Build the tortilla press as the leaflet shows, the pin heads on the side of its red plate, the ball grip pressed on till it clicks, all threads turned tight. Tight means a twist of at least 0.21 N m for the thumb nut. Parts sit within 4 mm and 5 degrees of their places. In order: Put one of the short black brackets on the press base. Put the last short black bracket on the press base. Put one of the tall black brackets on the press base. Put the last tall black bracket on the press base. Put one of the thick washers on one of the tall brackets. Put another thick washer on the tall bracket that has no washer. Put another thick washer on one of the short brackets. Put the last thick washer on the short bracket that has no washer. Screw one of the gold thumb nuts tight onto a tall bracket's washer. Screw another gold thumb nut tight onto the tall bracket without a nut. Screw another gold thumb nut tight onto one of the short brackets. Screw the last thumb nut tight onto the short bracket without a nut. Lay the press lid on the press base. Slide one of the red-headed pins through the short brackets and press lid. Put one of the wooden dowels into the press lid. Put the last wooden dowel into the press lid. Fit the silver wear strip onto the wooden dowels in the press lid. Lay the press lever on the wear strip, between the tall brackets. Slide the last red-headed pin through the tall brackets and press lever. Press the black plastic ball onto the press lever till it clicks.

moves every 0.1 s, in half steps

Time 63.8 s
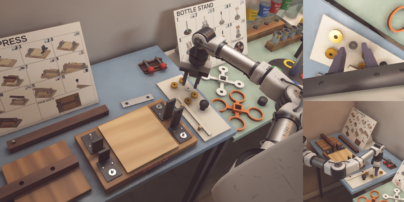C549 R566706459499600501597501474036e629651392

hold
R498512500
R498524498
R498526498
R500518500
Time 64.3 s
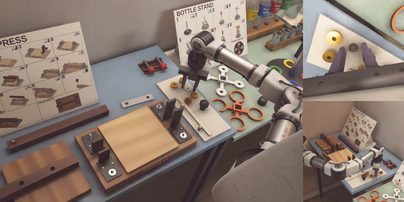C549 R566710458499600501597501474036e629653392

hold
R500502500
hold
hold
R500500500500500500480
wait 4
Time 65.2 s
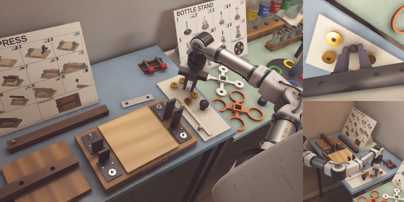C549 R566711458499600501597501474021e629654392

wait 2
R500500500500500500495
R498486498
R494458496
R474440480
R443440453
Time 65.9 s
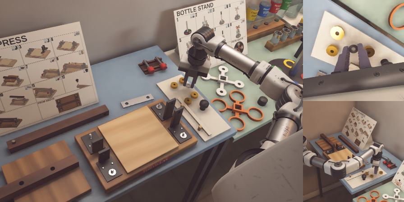C549 R564703456499600501597501474020e629650392

R419456433e480480512
R407474425e474492516
R403490423
R401494423
R401496421
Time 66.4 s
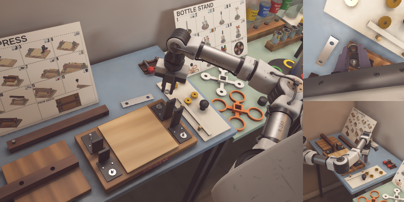C549 R539696436500600501597501474020e621646397

R403496419
R403498421
R403498421
R403496421e422496525
R403496421e414498523
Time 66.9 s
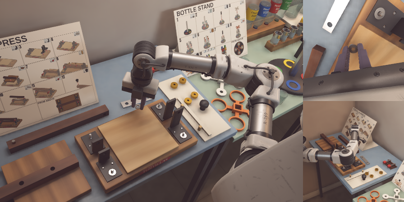C549 R512695414500600501597501474020e602643404

R401496421e410494519
R401496421e404494515
R405498423
R407500425
R421506437
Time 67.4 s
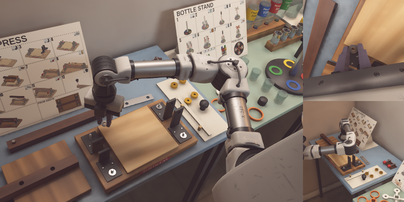C549 R488695395500600501597501474020e575641407

R445514455
R470514476
R490508490
R498502498
hold
hold
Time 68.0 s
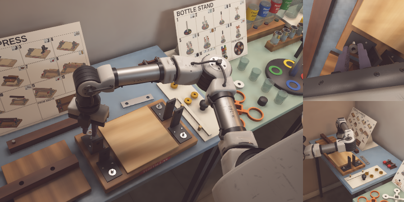C549 R477697386499600501597501474020e566642407

R500504500
R500510502
R500512502
R500510500
R500516500
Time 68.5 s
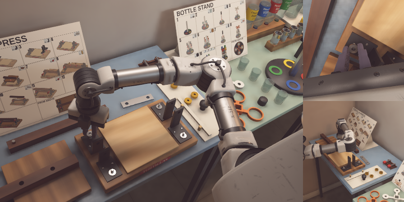C549 R477699386499600500597501474020e566643407

R500522500
R500520500
R500516500
hold
hold
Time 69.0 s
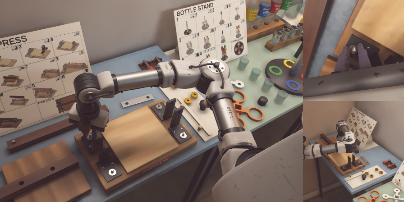C549 R477704386499600501597501474020e566645407

hold
R500500500500500500522
hold
hold
hold
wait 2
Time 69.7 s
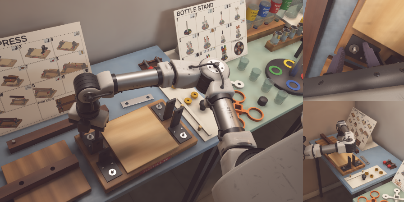C549 R477704386499600501597501474041e566645407

R506490502500498500500
R512468508500492500500
R530460528500474500500
R557472557500448500500
R575488577500432500500e582510503
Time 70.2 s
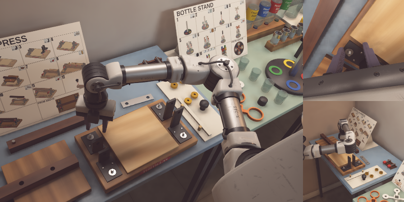C549 R484697393499600501600502495042e574643407

R581498581500426500500e586518499
R581500581500426498500e584516495
R581500581500426498500e576514493
R581502579500426500500e574514489
R581502581502426500500e572512485
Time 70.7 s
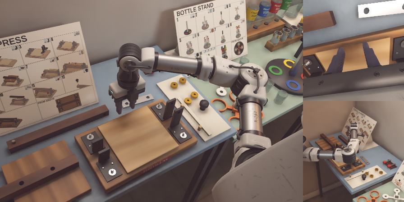C549 R504697413499600500584501555042e597647406

R581502581502426500500
R581500581500424498500
R581502581500424498500
R579502581500426500500
R581502581502426500500
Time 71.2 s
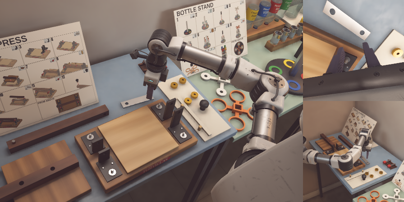C549 R529697438499600500521500598042e612650401

R581502581502426500500
R579508577500426500500
R575516575500428498500
R561524561502442498500
R538532538502462500500
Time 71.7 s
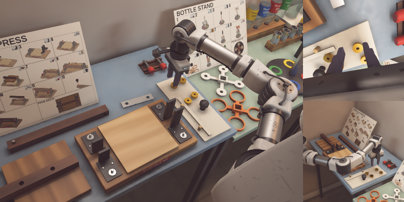C549 R549700458499600500458499591042e618652399

R518528518500480500500
hold
hold
R500500500502500500500
hold
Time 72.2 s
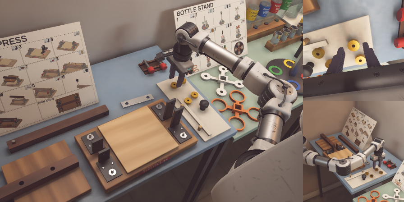C549 R551704460499600501450499587042e618653399

hold
R500512500
R500522498
R500524498
R500518500
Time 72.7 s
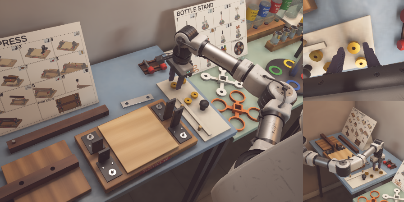C549 R552708460499600501450499587042e618655398

R500510502
hold
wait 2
R500500500500500500479
hold
hold
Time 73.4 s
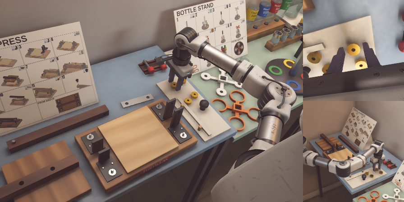C549 R552709461499600501450499587036e618656398

hold
hold
hold
R498488496500498500500
R496470492500496500500
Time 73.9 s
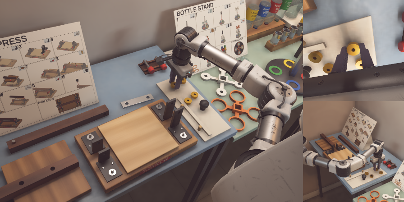C549 R551707460499600501449499586027e618655398

R486456472500480500490
R471454438500458500500
R459460413500442500500e514488492
R455466403498438500500e508496496
R455474403498440500500
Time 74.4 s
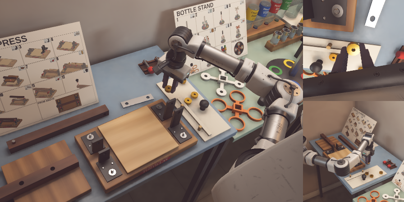C549 R543697443499600501420499560027e621651397

R455478407498442500500
R463490424498452500500
R475502450498468500500
R486508472498482500500
R494504488
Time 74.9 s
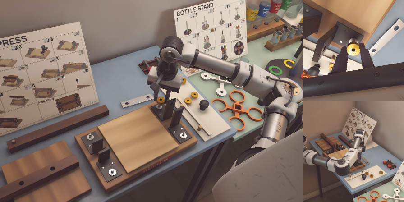C549 R535696425500600501403499526027e621651397

hold
hold
hold
R500506500
R500510500
R500512500
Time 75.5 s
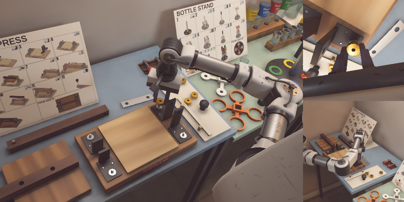C549 R535697425499600501403499526027e621651397

R500510500
R500512500
R500512500
R500510500
R500508500500508500500
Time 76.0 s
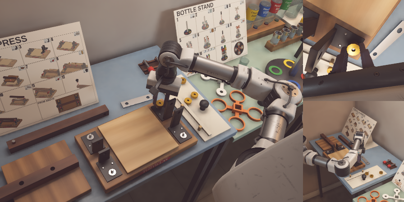C549 R535700425500600500404499527027e621653397

R500504500500548500500
R500502500500590500500
R500502500500608500500
R500502500500612500500
R500502500500614500500
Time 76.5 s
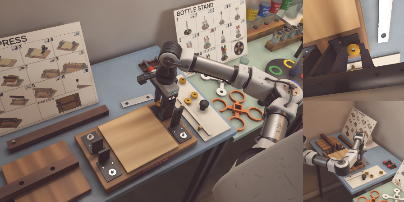C549 R535700425499600501449499586027e621651397

R500502500500614500500e500502500
R500502500500612500500
R500502500500612500500
R500502500500614500500
R500502500500614500500
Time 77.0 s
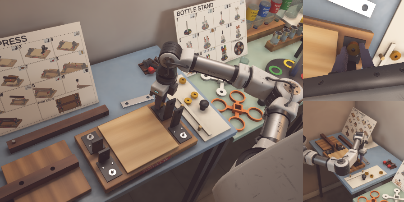C549 R535700425499600501561500580027e621650397

R500502500500612500500
R500502500500612500500
R500502500500614500500
R500502500500614500500
R500502502500612500500
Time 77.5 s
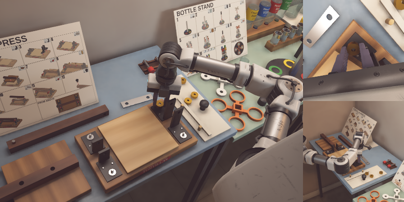C549 R535700425499600501599501485027e621647397

R500502502500612500500
R500502502500614500500e498498500
R500502502500614500500
R500502502500612500500
R500504502500604500500
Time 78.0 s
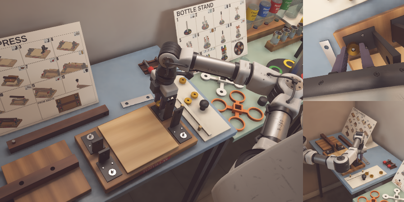C549 R535700425500600501536501407027e621645397

R500502502500566500500
R500502502500524500500
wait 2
R500504500500500500510
R500504500500500500509
hold
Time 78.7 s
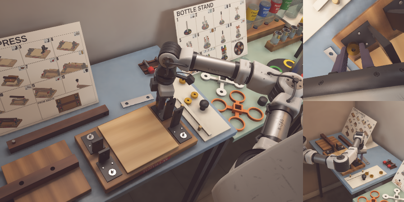C549 R535700425500600501516501401027e621644396

hold
R500500500500490500500
R500498500500452500500
R500498500500410500500
R500498502500392500500
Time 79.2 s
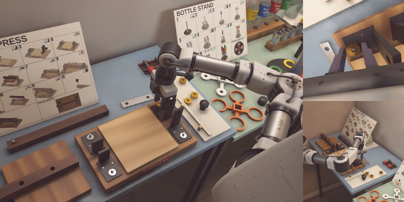C549 R535701425500600501540501408036e621645397

R500498500500390500500e500518502
R498498500500388500500
R500500500500388500500
R500500500500390500500
R500500500500390500500
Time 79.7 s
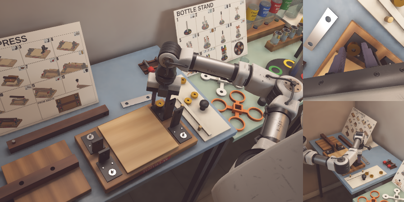C549 R535700425500600501599500489036e621648397

R500500500500388500500
R500500500500388500500e502512500
R500500500500388500500
R500500500500388500500
R500500498500388500500
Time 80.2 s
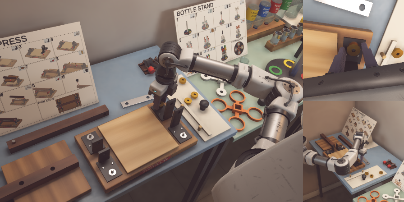C549 R535700425500600501558499581036e621650397

R500500498500390500500
R500500500500390500500e502516500
R500500500500388500500
R500500500500388500500
R500500500500388500500
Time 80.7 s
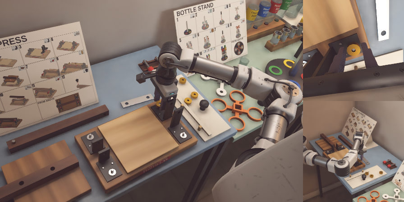C549 R535700425499600501448499586036e621652397

R500500500500388500500
R500500502500390500500
R500500500500390500500e496512502
R500500500500388498500
R500500500500388500500
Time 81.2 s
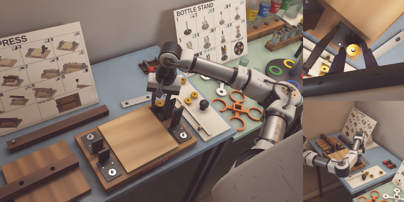C549 R535700425499600501400499497036e621654397

R502500500500388500500
R502502500500390500500
R500500500500396500500
R498500500500436500500
R500500500500478500500
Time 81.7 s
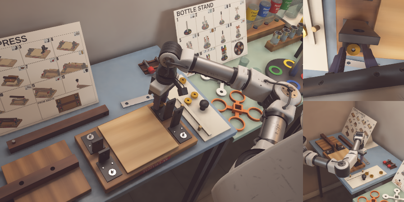C549 R535700425499600500441500420036e621654397

hold
hold
R500500500500500500485
hold
hold
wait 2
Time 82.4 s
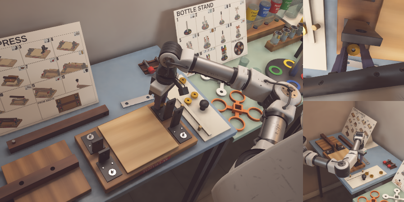C549 R535700425499600500442500418027e621654397

hold
R500500500500508500500
R500500500500548500500
R500500500500590500490e498500502
R500500500500610500500
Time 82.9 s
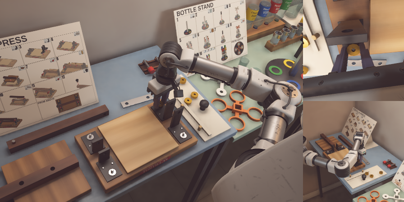C549 R535700425499600501424500435027e621654397

R500500500500614500500
R500500500500614500500
R500500500500614500500e498502502
R500500500500614500500
R500500500500614500500
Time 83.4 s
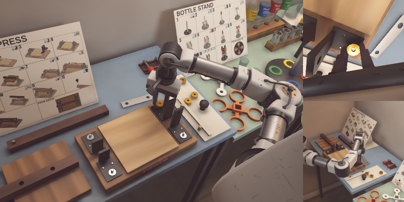C549 R535700425499600501411499546027e621653397

R500500500500614500500
R500500500500614500500
R500500500500612500500
R500500500500612500500
R500500500500614500500
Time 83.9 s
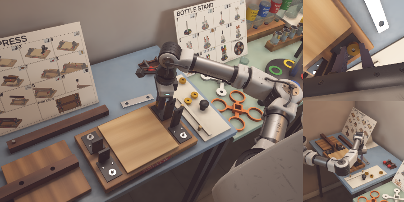C549 R535700425500600501498499600027e621651397

R500500500500614500500
R500500500500614502500
R500500500500614502500e504500498
R500500500500614500500
R500500500500614500500
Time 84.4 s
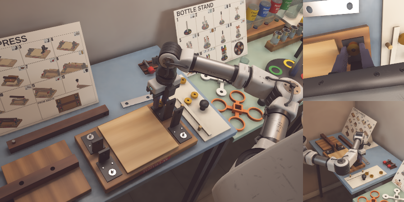C549 R535701425500600501587500549027e621649397

R500500500500614500500
R500500500500614500500
R500500500500614500500
R500500500500614500500
R500500500500614500500e498494500
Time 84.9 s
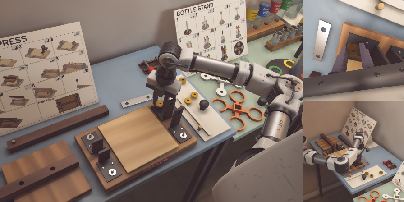C549 R535701425500600501589501455027e621646397

R500500500500612500500
R500500500500612502500
R500500500500606502500
R500500500500566500500
R500500500500524500500
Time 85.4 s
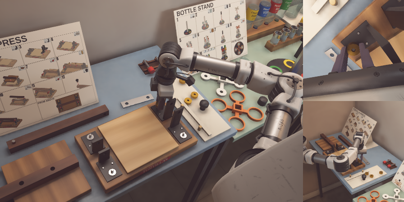C549 R535701425499600501510501401027e621644396

hold
hold
R500500500500500500510
R500500500500500500509
hold
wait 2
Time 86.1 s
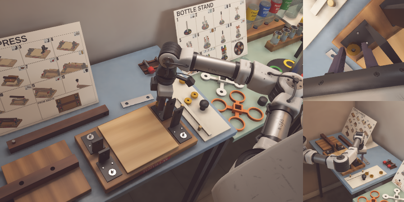C549 R535701425500600501506501400036e621644396

hold
R500500500500492500500
R500500500500452500500e498512502
R500500500500410500500
R500500502500392500500
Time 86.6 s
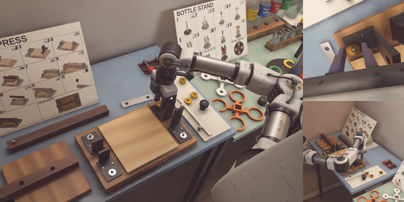C549 R535701425500600501549501413036e621645396

R498500502500390500500
R498500500500390500500
R500500500500388500500
R500500500500388500500e498514502
R500500500500388500500
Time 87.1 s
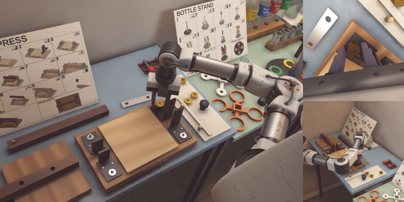C549 R535701425500600500599500489036e621648397

R500502500500388500500
R500500500502390500500
R500500500500390500500
R500500500500388500500
R500500500500388500500e502514500
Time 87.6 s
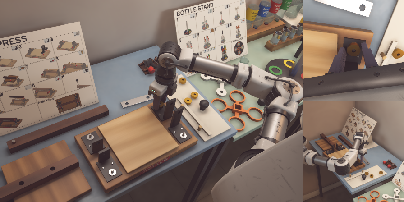C549 R535701425500600501558499581036e621650397

R502500498500388500500
R500500498500388500500
R500500500500390500500
R500500500500390500500
R500500500500388500500
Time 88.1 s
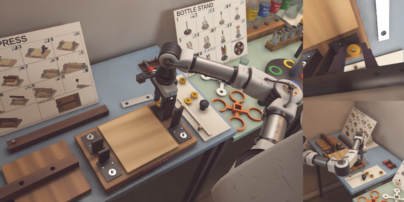C549 R535701425499600501449499586036e621652397

R500500500500388500500e496510502
R500500500500388500500
R500500500500388500500
R500500500500390500500
R500500500500390500500
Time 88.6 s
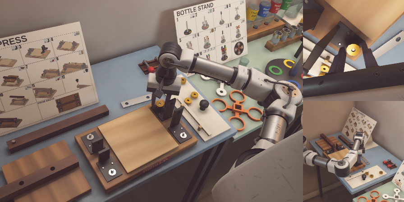C549 R535701425499600501400499497036e621653397

R500500500500388500500e498508502
R500500500500388498500
R500500500500396498500
R500500500500436500500
R500500500500478500500
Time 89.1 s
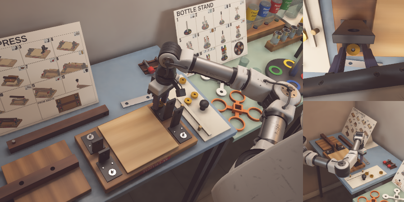C549 R535701425500600501433500425036e621654397

hold
hold
R502500500500500500485
hold
R500500500
hold
